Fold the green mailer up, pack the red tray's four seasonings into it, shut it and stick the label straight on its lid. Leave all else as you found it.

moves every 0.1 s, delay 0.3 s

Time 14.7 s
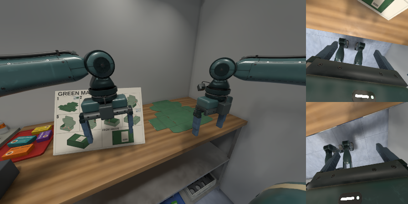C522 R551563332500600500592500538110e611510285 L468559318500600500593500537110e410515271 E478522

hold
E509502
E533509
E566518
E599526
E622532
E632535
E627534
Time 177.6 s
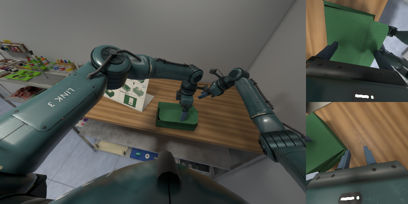C544 R574614376457584533556496583040e594579285 L540608342500600500484500401110e474532312 E506544

R458522508503485501500
R460520504502487501500
R468515500501490500500
R480510495499493500500
R490505490496495501500
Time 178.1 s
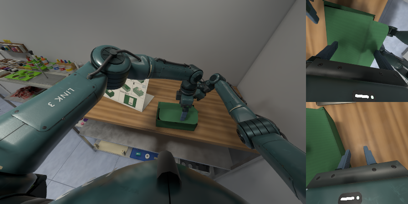C544 R554626381447582524529491595040e580577294 L540608342500600500484500401110e474532312 E506544

R496502490496496501500
hold
hold
hold
L499504499505500500490
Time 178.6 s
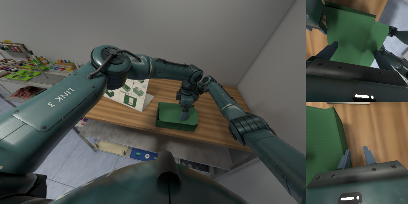C544 R548629378445582516520495598039e576576295 L540608341500600499484499401110e474532312 E506544

L499507497509500499482
L499507499509500498500
L500506504508500499480
L500506508507500499500e499501501
R500500499 L501505509506500499490e499503501
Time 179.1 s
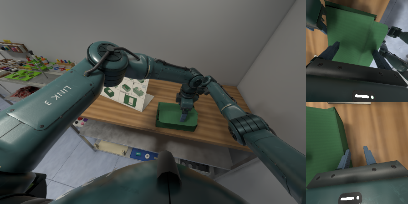C544 R548629378445582516520495598040e577576295 L540610340502600508484508402093e472529312 E506544

L501505508
L501503507
L500503504
L500503503500500500500
L500506501502500500500
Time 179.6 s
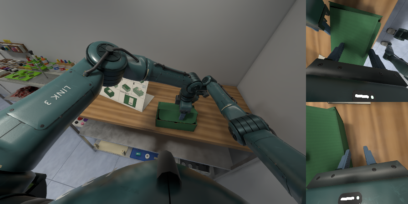C544 R548629378445582516520495598039e577576295 L540613343503599515484515402075e472530313 E506544

L500508500505500500497e499504501
L500508499e497505501
L500506499500500500500e498507501
L500505499498500500500e498507501
L500505498497500500500
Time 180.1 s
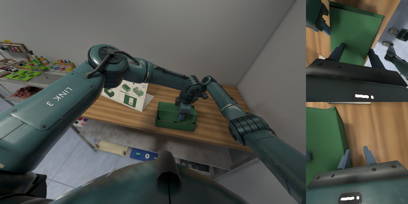C544 R548628378445582516520495598039e577576295 L540615343503598518484519403072e472532313 E506544

L499507498495499501500
L499506497494499501516
L499505495495500501500
L499503492495500501523
L499501491494500501500
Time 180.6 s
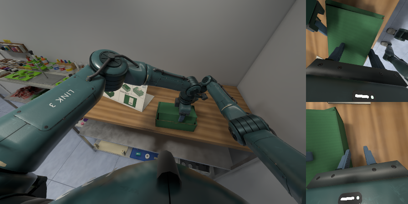C544 R548628378445582516520495598040e577576295 L540617342502599512485512402081e472535313 E506544

L499501492493500501509
L499503493493500501500
L499505493494500501500
L499508494495500501500
L499511495
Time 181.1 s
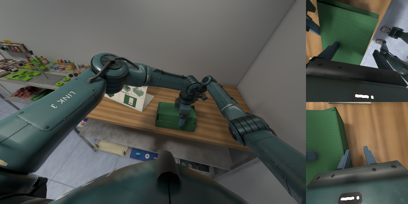C544 R548628377445582515520495598040e577576295 L539617339501600504484504401104e472537313 E506544

L500511496
L500510497499500500500
L500509497
L500507498
hold
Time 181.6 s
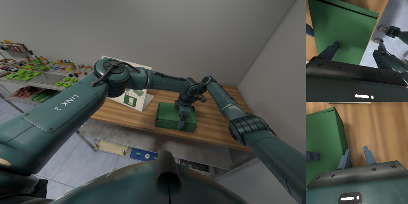C544 R548628378445582516520495598040e577576295 L539621338500600501485501401104e472540313 E506544

hold
hold
R506492501 L500491498
R513483502499501500500 L499480499499500500494e496486501
R521472501498503499500 L492476502505501499500e488476504
R525466499498506498485 L484480503511502498490e477470505
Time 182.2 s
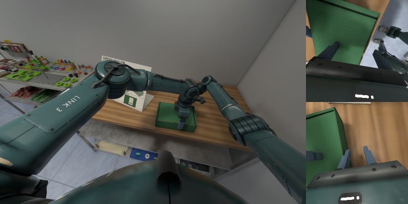C544 R548628377445582515520495598040e577576295 L539622338500600501485501401104e472540313 E506544

R521465495497511497500 L478487504515502497500e472468504
R514470492495515497500 L476492504517503496492
R505480494494516497500 L474495504518503496500
R498489497494517496500 L474496504518503496492
R494494499493517496500 L474496504518503496500
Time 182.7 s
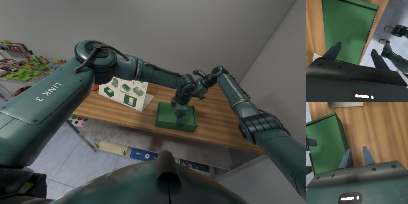C544 R558612377450584519533499594026e586574292 L532612339504598518482519403086e461525315 E506544

R494494499494517496500 L473495503518503496492
R492494499494516496500 L473496503517503496500e473499502
R490495499494516496500 L473497504518503496492e468510505
R489494500494517496500 L472497505518503496500e465519505
R489494499494517496500 L471497504518503496492e461527504
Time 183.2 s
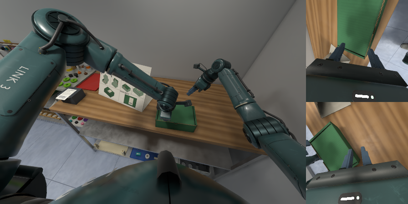C544 R557606376463590523561505579025e586575292 L517610341514586550480552417066e448517315 E506544

R489494499494517496500 L471497504519503496500e458534502
R488493499494516496500 L469497505519503495480e454536498
R489493499494516496500 L461497506517502495500e443540489
R489494499494517495500 L453498506516501496500
R488495499494517495500 L449498506515500496500
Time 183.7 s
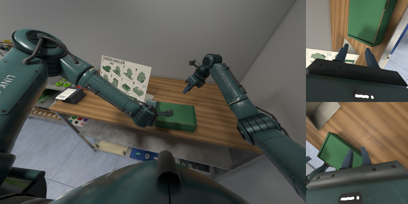C544 R551602375477595522583507556025e580573295 L501607343524563574482578440046e426531316 E506544

R489494500495517496500 L448498506515500495500
R489494499495516496500 L448499506514500495500e427547442
R488494499494516496500 L447500506514501496500e430547431
R488493499494517496500 L440499507515500497500e451520440
R490494499495516496500 L445499505514500497500
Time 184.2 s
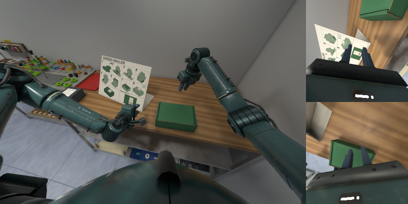C544 R545599375491598517596504527025e571568300 L476606347529537588490593465030e393548299 E506544

R495497500497509498500 L448500504514500496500
R498499500 L447499503513500496500
L446499500508499498500
R500500500500500500500 L447499499502498499500
L447499498498496500500
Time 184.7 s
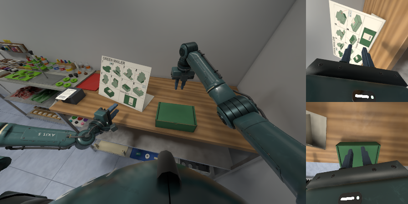C544 R540597375500600509600500503025e564563302 L446607350530511595497599489030e374552274 E506544

L446500497495495501500
L446500496495495501500
L447499495495495500500
L447500494494495500500
L446500494494495501500
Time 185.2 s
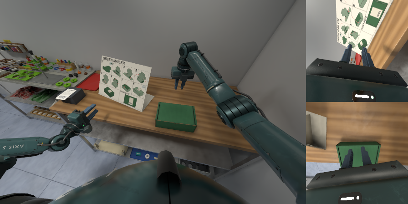C544 R540597375500600509600500503025e564563303 L416607349525512596498599489030e368545255 E506544

L446500494495495501500
L447500494495495501500
L447500494494495501500
L446500493494495501500e500496485
L446500493495495501500e500498489
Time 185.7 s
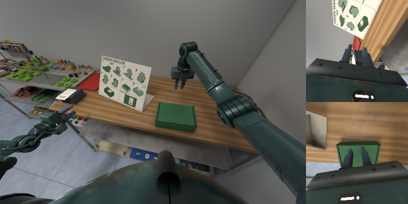C544 R540597375500600509600500503025e564563303 L387607346516521596498598479030e366540242 E506544

L446500494495495501500
L448499494494495501500
R500501500 L451500494494495501500
L460500495496496500500
L471500497497497500500
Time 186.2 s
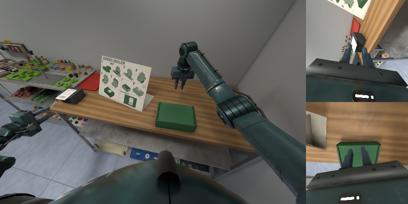C544 R540597375500600509600500503025e564563303 L357607343507532595498595468030e366537237 E506544

L484500499
hold
L500499500
hold
L500500500
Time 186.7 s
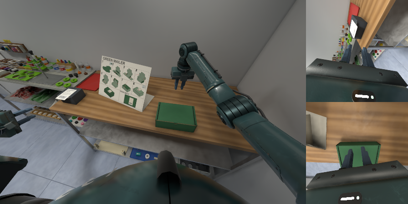C544 R540597375500600509600500503025e564563303 L341607341501538593499593462030e366537240 E506544

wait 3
R499500501
hold
R500500500
hold
B500502498
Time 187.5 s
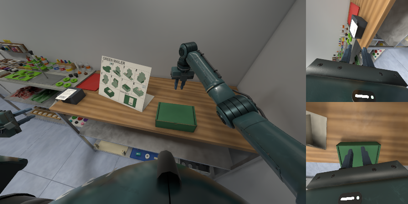C544 R540597375500600509600500503025e564563303 L341607341501537593499593463030e366537239 E506544

B498507492
B496515484
B495522477
B494528471
B493531468
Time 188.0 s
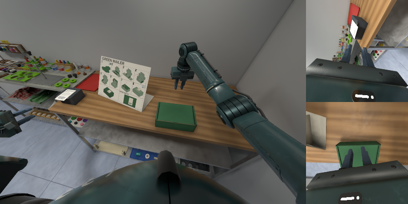C544 R540597375500600509600500503025e564563303 L341607341501537593499593463030e367537238 E506544

B493533466
B493532467
B494528470
B495523475
B496517481
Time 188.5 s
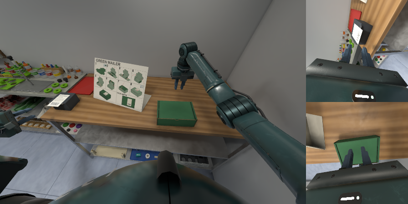C544 R540597375500600509600500503025e565563304 L341607341501538593499593462030e368537238 E506544

B497510489
hold
hold
hold
hold
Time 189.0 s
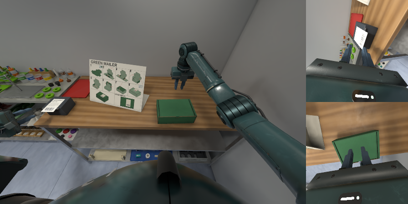C544 R540597375500600509600500503025e564563303 L342607341501538593499593462030e366537240 E506544

hold
hold
hold
L501509505506501500500
L501517510513501499500
L500522514517501499500
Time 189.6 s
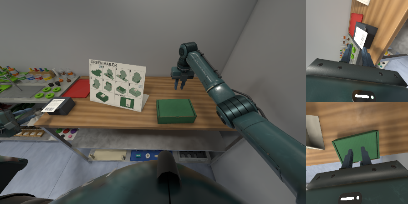C544 R540597375500600509600500503025e564563303 L341607341501538593499593463030e366537239 E506544

L498522514518500500500
L499520515516500501500
L500515515513500501500
L501509516509500500500
L501504517
